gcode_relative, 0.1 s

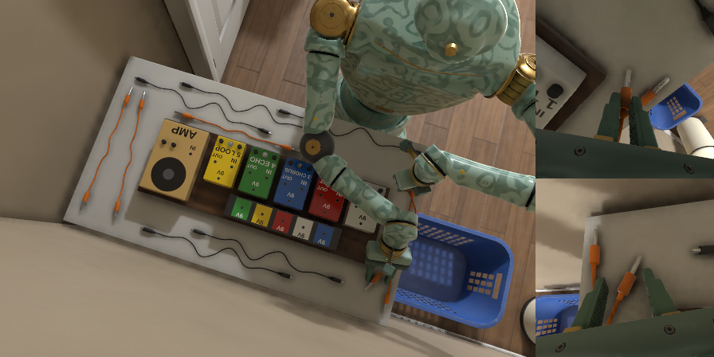R 666 114 824, 66 12 -74, 17 -98 -1, 44. L 399 109 860, 9 5 -99, -52 85 -1, 12. Base. Camera 686 -208 1944, -16 -6 -98, -33 94 0

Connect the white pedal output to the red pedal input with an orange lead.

T1 G91 G1 X-0.2 Y0.8 Z-2.8
T2 G91 G1 X0.0 Y0.0 Z0.0 A0.0 B0.0 C0.0 S0.3
